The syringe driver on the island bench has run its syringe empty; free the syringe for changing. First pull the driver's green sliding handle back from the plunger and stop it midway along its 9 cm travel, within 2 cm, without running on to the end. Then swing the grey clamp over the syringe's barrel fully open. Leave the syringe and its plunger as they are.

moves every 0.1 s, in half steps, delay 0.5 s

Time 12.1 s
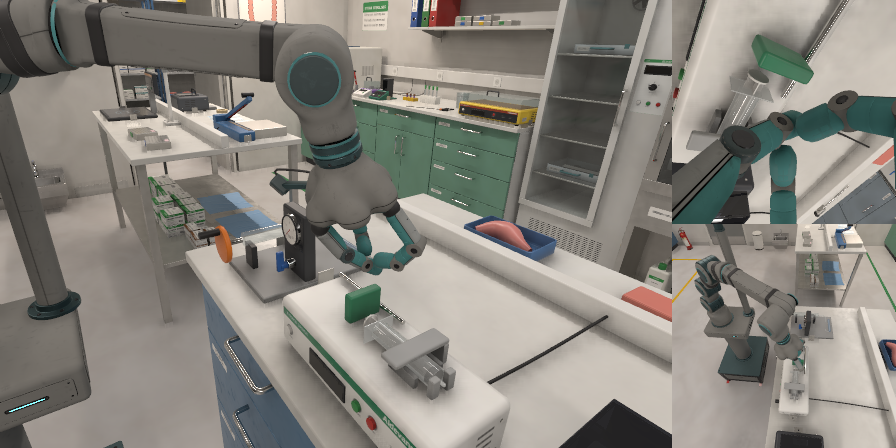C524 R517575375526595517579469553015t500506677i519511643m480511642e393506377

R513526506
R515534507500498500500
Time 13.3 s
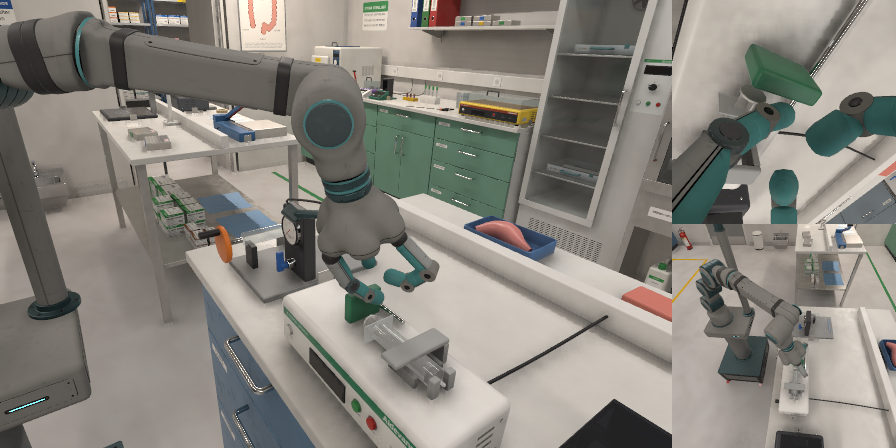C524 R520586377526595517579469553019t500500679i525514632m475514632e396509377

R481500528
R481500528
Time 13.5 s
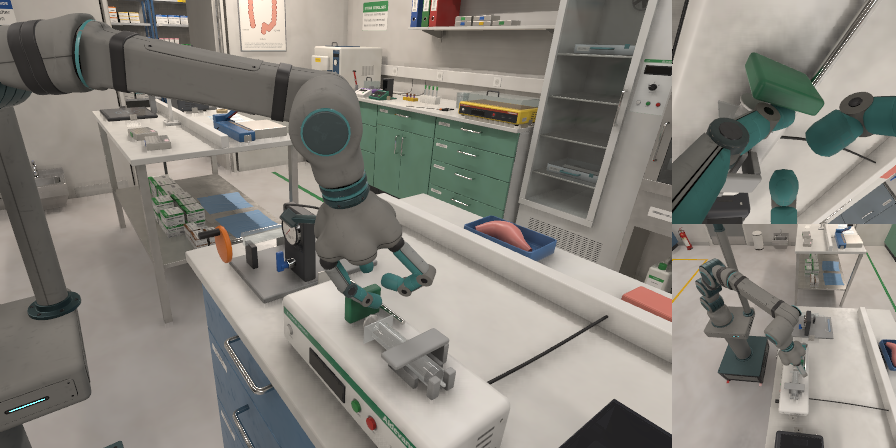C524 R520588378526595517579469553019t500500679i525514632m475514632e396509378

R482500526
R485500522
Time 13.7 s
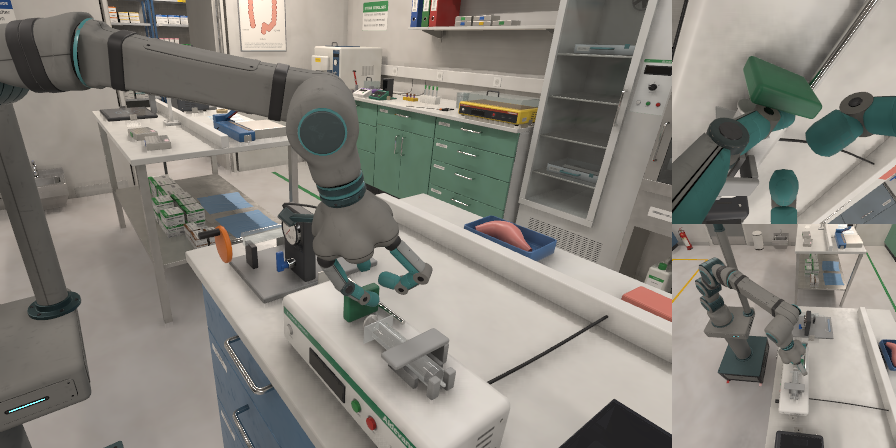C524 R518588379526595517579469553019t500500679i525514632m475514632e395508378

R489500515
R495500509
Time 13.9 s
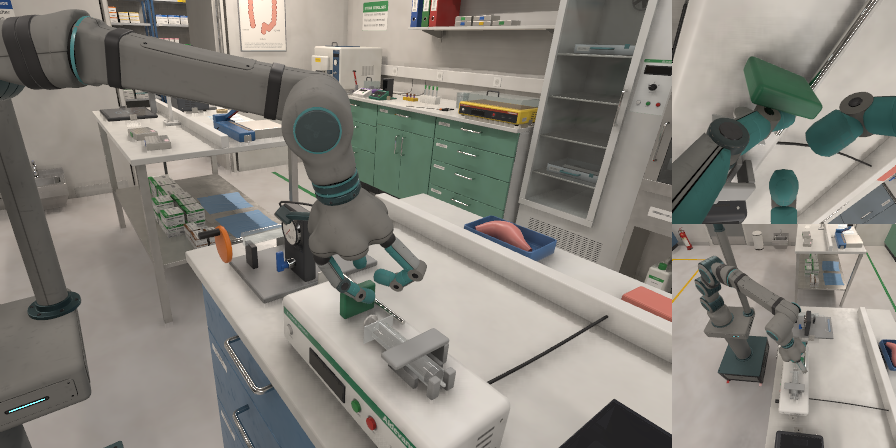C524 R517588382526595517579469553019t500501679i525514632m475514632e393507379

hold
hold
